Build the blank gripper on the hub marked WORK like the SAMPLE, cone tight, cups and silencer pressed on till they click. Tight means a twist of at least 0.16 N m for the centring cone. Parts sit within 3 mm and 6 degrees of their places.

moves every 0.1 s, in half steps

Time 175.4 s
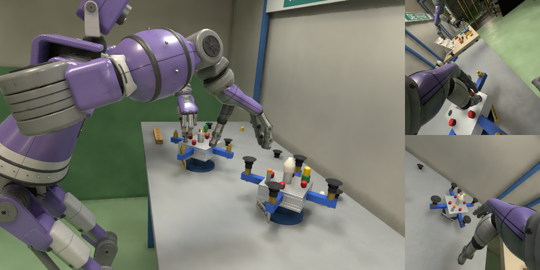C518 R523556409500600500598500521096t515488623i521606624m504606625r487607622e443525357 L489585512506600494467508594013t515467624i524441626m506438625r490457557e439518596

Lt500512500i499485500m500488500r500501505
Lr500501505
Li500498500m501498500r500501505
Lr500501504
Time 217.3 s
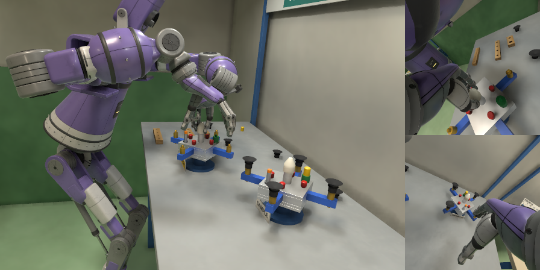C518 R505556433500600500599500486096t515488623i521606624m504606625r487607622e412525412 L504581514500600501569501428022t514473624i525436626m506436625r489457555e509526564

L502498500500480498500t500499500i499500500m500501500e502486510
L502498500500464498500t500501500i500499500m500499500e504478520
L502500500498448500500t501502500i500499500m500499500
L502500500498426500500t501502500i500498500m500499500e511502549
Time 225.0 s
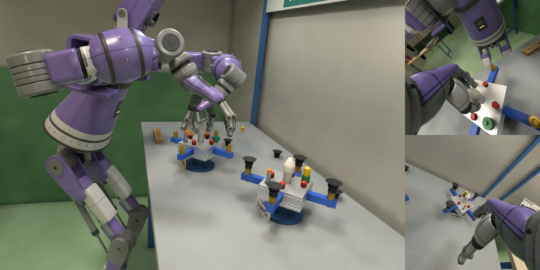C518 R505556433500600500599500487096t515488623i521606624m504606625r487607622e412525412 L504581514502600501594498535036t515479624i524427625m506428625r490458559e512525589

L500500502498394502500r500501505
L500500500498398500500r500501505e482466582
L498500498498404500500
L498500500498410500500e480438544
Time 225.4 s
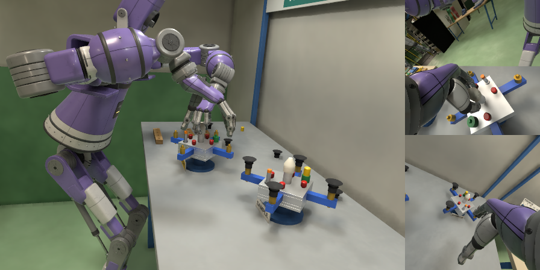C518 R505556433500600500599500487096t515488623i521606624m504606625r487607622e412525412 L504581514500600502546498589037t515479624i523427626m506427625r490459565e509518605

L498500500498420500500
L498500500498430500500
L498500500498436500500e487452496
L496500501500438500500e499502506
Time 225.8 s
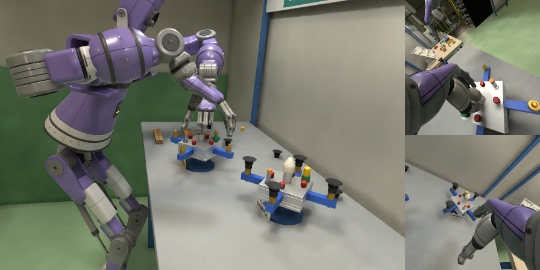C518 R505556433500600500599500486096t515488623i521606624m504606625r487607622e412525412 L504581514500600501493499600037t515479624i523427626m506427625r490459566e505505607

L498502500500430500500e512556512
L502500500498418500500
L504498499498408498500
L502498498500398498500
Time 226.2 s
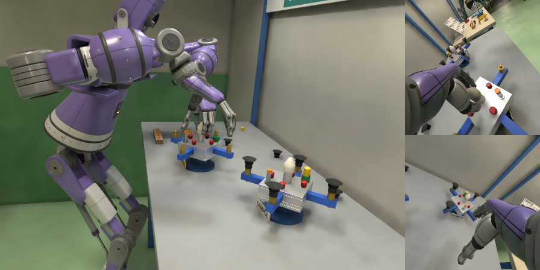C518 R505556434500600500599500487096t515488623i521606624m504606625r487607622e412525412 L504581515499600500440499580037t515479624i523427626m506427625r490459566e508514606

L499500496500396500500e520510409
L500500498500396500500
L500500500502396498500e509506391
L500502500504394499500e500500388
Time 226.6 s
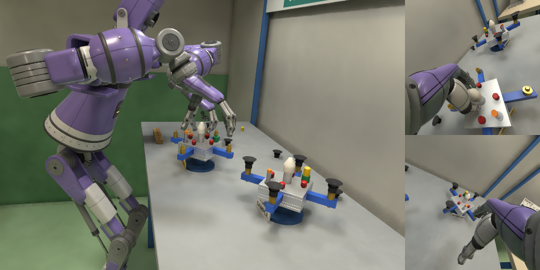C518 R505556433500600500599500486096t515488623i521606624m504606625r487607622e412525412 L504581514499600498403499525037t515479624i523427626m506427625r490459566e511516586

L500500500504410499500e492482408
L498500500502428500500e485466426
L498500500502456500500e488468453
L500500500502482500500
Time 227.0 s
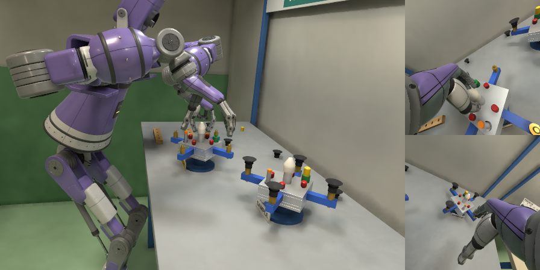C518 R505556433500600500599500486096t515488623i521606624m504606625r487607622e412525412 L504581514500600499407500464037t515479624i523427626m506427625r490459566e509511571

hold
hold
Lt500499500i500502500m500501500
Lt500496500i500506500m500505500
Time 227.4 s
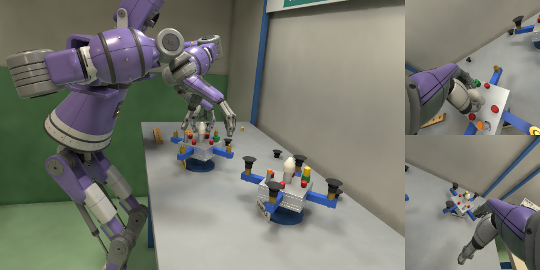C518 R505556433500600500599500487096t515488623i521606624m504606625r487607622e412525412 L504581514500600500407500463036t515479624i523428626m506428625r490459566e509511570

Lt500496500
L500500500500504500500t500496500i500506500m500505500
L500500500500524500500t500496500i500506500m500505500
L500500502500548500500t500501500i500506500m500505500
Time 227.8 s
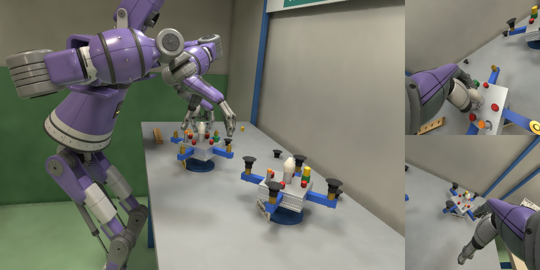C518 R505556433500600500599500486096t515488623i521606624m504606625r487607622e412525412 L504581514500600500403500474025t515475624i524435626m506434626r490459566e509510571

L500500502500576500500t500499500i500502500m500501500e506484566
L500500502500596502500t500492498i499504498m500502498r500500499
L498500500500604502500t500484496i499506497m500504497r500500497e498486600
L498502502498606500500t500482495i499509497m500506497
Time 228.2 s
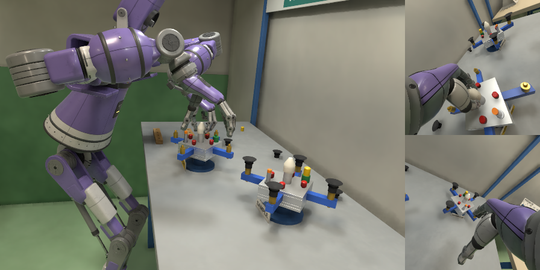C518 R505556433500600500599500487096t515488623i521606624m504606625r487607622e412525412 L504581514499600500409499541023t516474624i524436625m506435624r490459564e510508588

L500500502498606500500r500500497e487500608
L500500502498604500500m500507498r500500497
L500500502500592500500t500485496i498510497e482486556
L500500502500578502500r500500497e482464524
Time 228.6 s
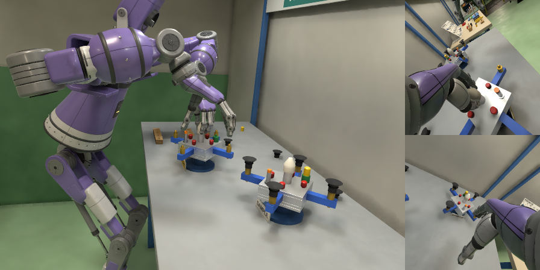C518 R505556433500600500599500486096t515488623i521606624m504606625r487607622e412525412 L504581514500600501458499591023t516473624i524435626m506435625r490459560e506506605

L500500502500570502500
L502500502498562502500r500499497
L502500502498558500500e503514504
L502500500500556500500e515562516
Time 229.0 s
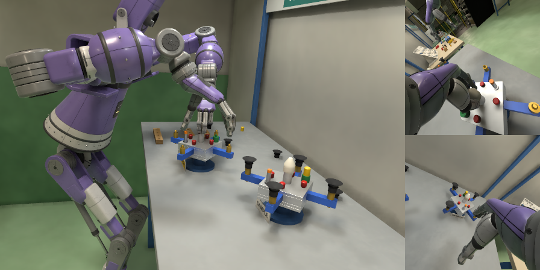C518 R505556433500600500599500486096t515488623i521606624m504606625r487607622e412525412 L504581514500600500503500600023t515473624i524435626m506435625r490458557e505502606

L502500500500562500500r500499499e521600515
L502500500500576502500e522616498
L502500502500588502500
L502500502500600502500
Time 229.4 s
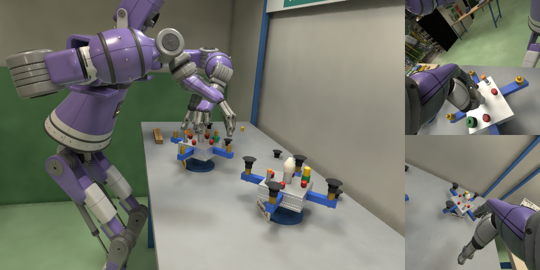C518 R505556433500600500599500486096t515488623i521606624m504606625r487607622e412525412 L504581514500600500557500582023t516473624i524435626m506435625r490457556e509523606

L502500502500604502500
L502500500502608502500e514520406
L500500500502606500500
L500500500502606500500e502496400
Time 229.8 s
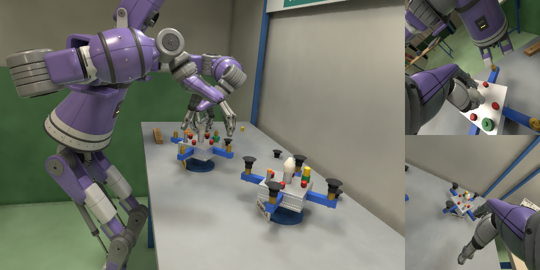C518 R505556433500600500599500486096t515488623i521606624m504606625r487607622e412525412 L504581514500600500596500527023t515472624i524435625m506435625r490457556e512529588

L502500500502604500500e497486403
L502498500502604500500
L500498500502602500500e486476423
L500500500502586500500e486468435
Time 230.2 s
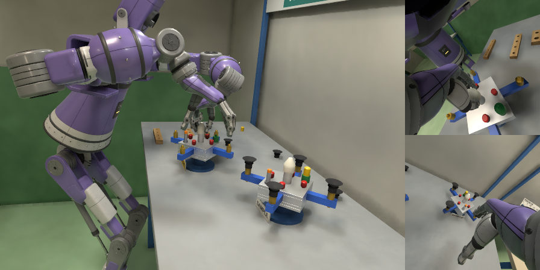C518 R505556433500600500599500486096t515488623i521606624m504606625r487607622e412525412 L504581514500600500584500446023t515473624i524435625m506435625r490457556e511526569

L500498500502562498500
L500498500502536498500
hold
L502498500500502500500
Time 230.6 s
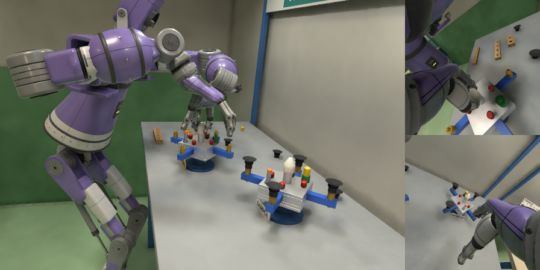C518 R505556433500600500599500487096t515488623i521606624m504606625r487607622e412525412 L504581514501600501570500429023t515473624i524435625m506435625r490457556e509523564

hold
hold
L500498500500492500500t501489497i499508498m500506498
L500498500500482500500t500496499i500503499m500502499e502492510
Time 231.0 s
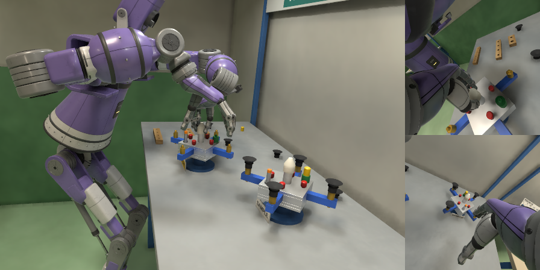C518 R505556433500600500599500486096t515488623i521606624m504606625r487607622e412525412 L504581514500600501573500431023t514473624i524436625m506435625r490457556e509524564

L500498500500464500500t500501500i500499500m500499500e503484518
L500498500500448500500i500498500m500499500
L500498500498424500500t501501500i499498500m500498500
L500500502498404500500t501502500i499498500m500498500
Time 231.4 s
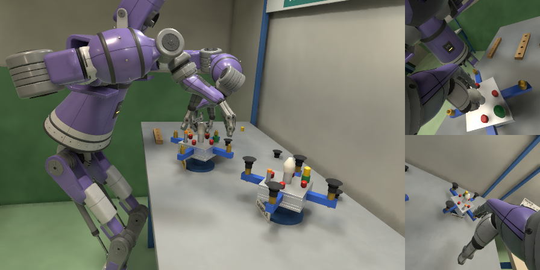C518 R505556433500600500599500486096t515488623i521606624m504606625r487607622e412525412 L504581514501600500595500470028t514475624i524433626m506432625r490457556e511523570

L500500502498394500500t501505500i500494500m500495500r500501501e510504592
L500500500500394500500i500495500r500501505
L500500500500394500500t500502500r500502506e499492596
L500502500498394500500r500502506
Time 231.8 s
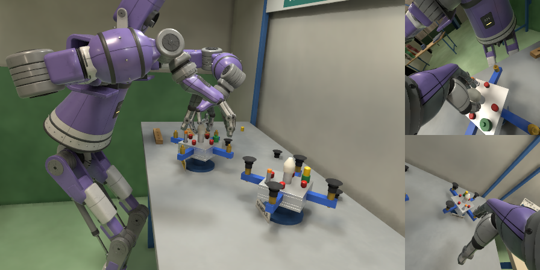C518 R505556433500600500599500487096t515488623i521606624m504606625r487607622e412525412 L504581514501600502589499545036t515479624i524428626m506428625r490459562e512522589

L500500502498392500500r500501505e485470596
L498498502498394500500
L498500500496404501500e478442559
L498502498498414498500r500500501
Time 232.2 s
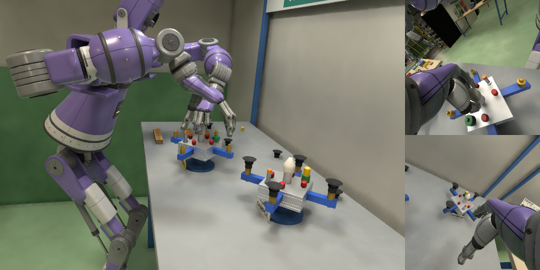C518 R505556433500600500599500486096t515488623i521606624m504606625r487607622e412525412 L504581514500600501536499593036t515479624i524428626m506428625r490460566e508514605

L500500500498424500500
L498498500498440500500e474410482
L498500500498452500500
L498500500500456500500e481440473
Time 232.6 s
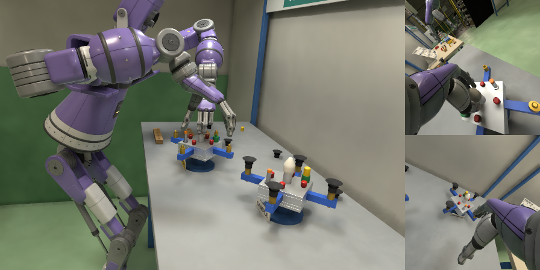C518 R505556433500600500599500486096t515488623i521606624m504606625r487607622e412525412 L504581514500600500498500600036t515479624i524428626m506428625r490460566e503495603

L496500501500456502500e498496498
L498502500500444500500e518556521
L502502502502422500500
L504498499500404498500
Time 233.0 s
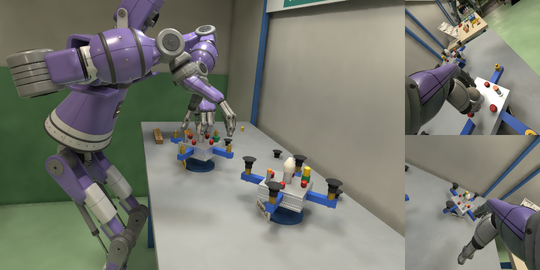C518 R505556434500600500599500487096t515488623i521606624m504606625r487607622e412525412 L504581515499600501449498586036t515479624i524428626m506428625r490460566e505501604

L501496496500398498500
L499498496500394498500e516508410
L500500500500394498500
L502500500502394498500e506504395
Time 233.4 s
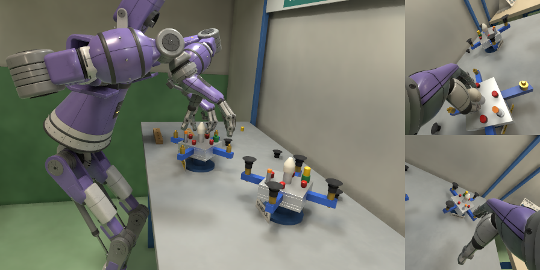C518 R505556433500600500599500486096t515488623i521606624m504606625r487607622e412525412 L504581514499600499403500525036t515479624i524428626m506428625r490460566e509504588

L500500500502392500500
L498500500502404500500e489502406
L498502500502420500500
L498500500502446500500
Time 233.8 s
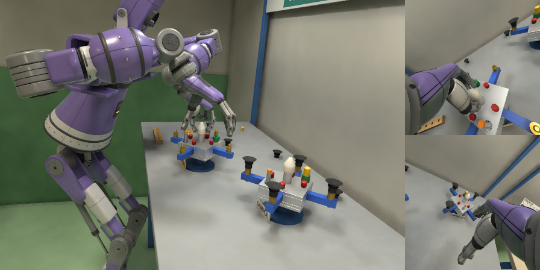C518 R505556433500600500599500486096t515488623i521606624m504606625r487607622e412525412 L504581514500600499407500462036t515479624i524428626m506428625r490460566e508506570

L498500500502474502500e496502480
hold
hold
hold
Lt500496501i500506500m500505500
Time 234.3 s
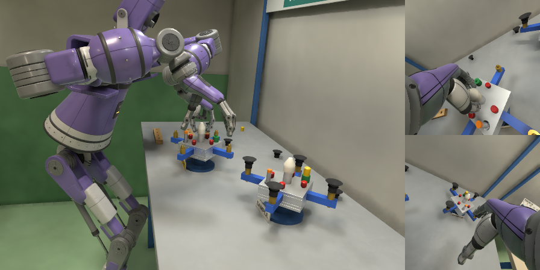C518 R505556433500600500599500487096t515488623i521606624m504606625r487607622e412525412 L504581514499600500410499457036t515479624i524428626m506428625r490460566e507506568

hold
Lt500496500i500506500m500505500
L500500500500504500500t500495500i500506500m500505500
L500500500500524500500t500494500i500501500m500505500
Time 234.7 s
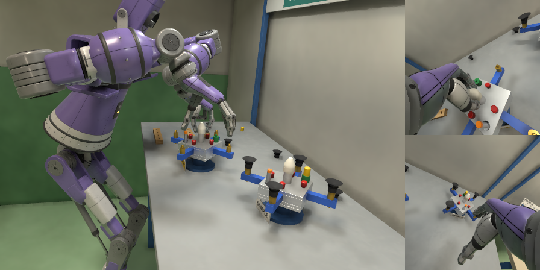C518 R505556433500600500599500486096t515488623i521606624m504606625r487607622e412525412 L504581514499600500410499457027t515475625i524433626m506433625r490460566e507506568

L500500500500550500500t500500499m500502500
L500502500500580500500t501488496i499509497m500505497r500500499e504482558
L500502500500600500500t502478493i498514496m500510496r500500497
L500500500500610500500t502474491i498515495m500511495e502488603
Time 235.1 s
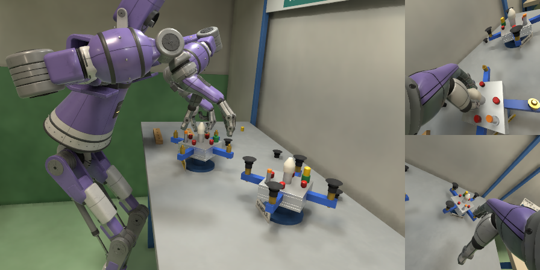C518 R505556433500600500599500487096t515488623i521606624m504606625r487607622e412525412 L504581514500600501400500500023t515473624i524435625m506435625r490460565e508503580

L500500500498608500500t502472490i498515495m500512495r500500497
L498500500498612500500t503469488i497517494m499514494r500500497e489498610
L498500502500610502500t503468487i497517494r500500497
L498500502500594502500m500515493r500500497
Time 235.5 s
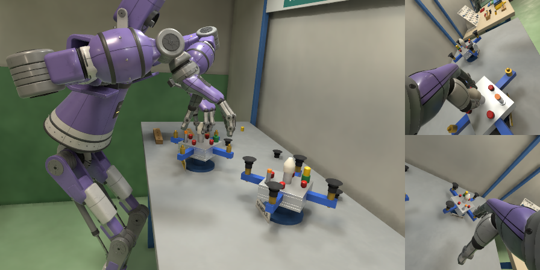C518 R505556433500600500599500487096t515488623i521606624m504606625r487607622e412525412 L504581514500600501438499578021t515471624i524435625m505436625r490460561e506502600

L498500502500578502500r500499497e483472529
L498500500500568502500e479442494
L498500500500558502500
L500498500498550500500i496518494r500499498e495488497
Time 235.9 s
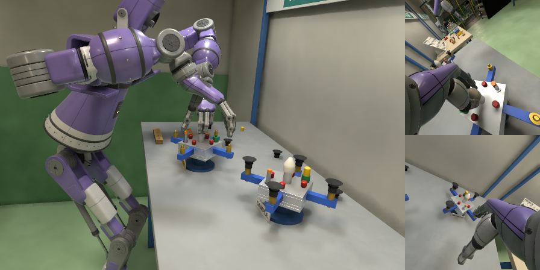C518 R505556433500600500599500486096t515488623i521606624m504606625r487607622e412525412 L504581514500600501485499599021t514471624i525436625m507435625r490459558e502494602

L500498500500546500500e516548520
L500498500500544500500t505470488i497517494e524582532
L500500500500548500500t504478493i498513496m499511496r500499499e523594528
L498500498502566500500e524614512
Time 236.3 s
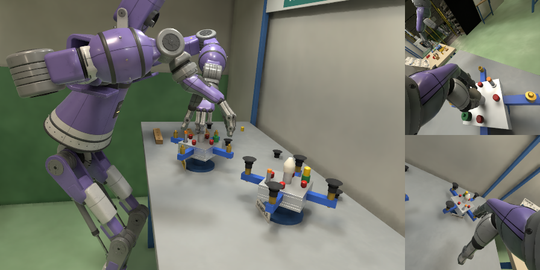C518 R505556433500600500599500487096t515488623i521606624m504606625r487607622e412525412 L504581514501600500519500598021t515472624i524435626m507435625r490458556e506508607

L498500500502586500500t503477492i498514495m499512495e524616486
L500500502500588502500t504473490i498515495m500512495
L498500500500572500500t504470488i497517494m500514494
L498498500500544500500t504468487i497518493m500515493
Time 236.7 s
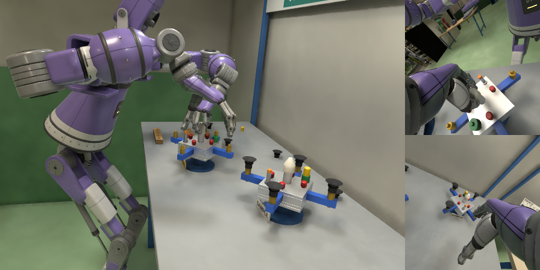C518 R505556433500600500599500486096t515488623i521606624m504606625r487607622e412525412 L504581514500600500570500571021t515472624i524436625m506436625r490457556e510526601

L498498500500520500500t504468487
Li497518494
Li496517494
hold
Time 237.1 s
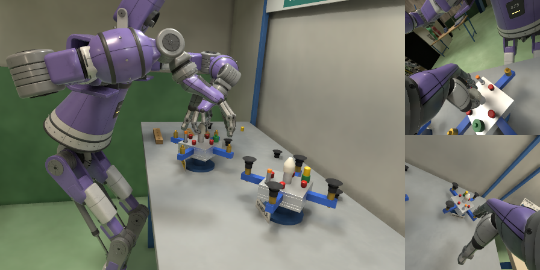C518 R505556433500600500599500486096t515488623i521606624m504606625r487607622e412525412 L504581514500600499576501565021t516472624i524436625m506436625r490457556e511527599

L498498502502510498500
L498498502502528498500
L498500502502538500500
L498500502502542500500e505500460
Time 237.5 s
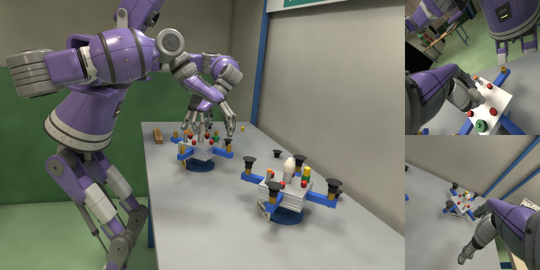C518 R505556433500600500599500486096t515488623i521606624m504606625r487607622e412525412 L504581514500600500586500552021t517472624i523435626m506436625r490457556e511528595

L498498502502542500500
L498498502502542498500
L499500504500540498500t499468487
L499500504500540498500e502496463
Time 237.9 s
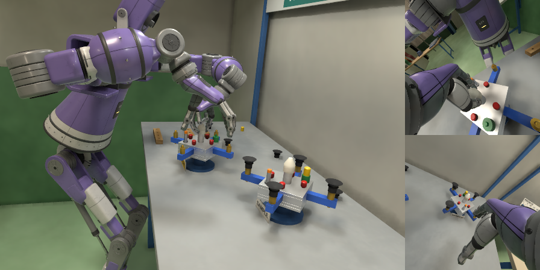C518 R505556433500600500599500486096t515488623i521606624m504606625r487607622e412525412 L504581514500600499596500528021t520472624i523435626m506437624r490457556e512529587

L499498504502542500500t496468487m500512495
L499498504502542498500
L499500504502542498500
L501500504502542498500t494468487
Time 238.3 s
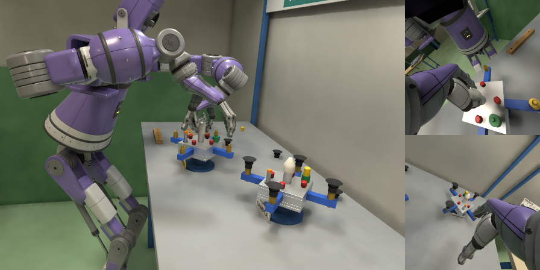C518 R505556433500600500599500486096t515488623i521606624m504606625r487607622e412525412 L503581514499600499600500495021t522472624i522435626m506438624r490457556e512529580

L501500504502542498500t492468487e496490466
L501500504502542498500t490468487
L501500504502536498500
L501500504502524498500t488468486i499517494m500512494
